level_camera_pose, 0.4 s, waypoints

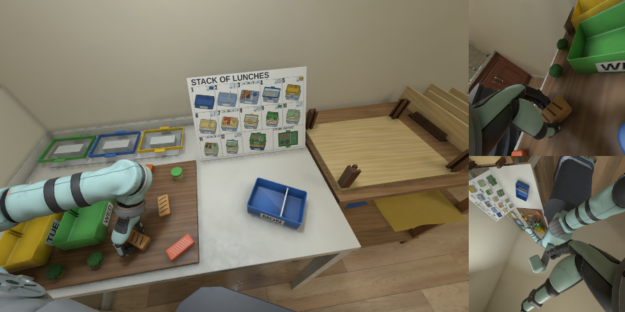R 457 -60 -126, -69 -41 59, -58 80 -13, 81, tips 13 -10 103, 18 89 104, 3 90 105. L -286 531 179, 4 99 10, 37 -10 92, 29, tips 13 -20 104, 20 -61 105, 6 -61 105. Base. Head 16 42. Camera 570, -3 75 66, 100 3 0
R614485218431459559442580487081t500500500i500500500m500500500 L429633295504599510537490592029t500500500i500500500m500500500 B500500500 E500500

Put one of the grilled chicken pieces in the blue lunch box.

R615485219 L462625306504599510537490592015t501490498i499505499m500505499
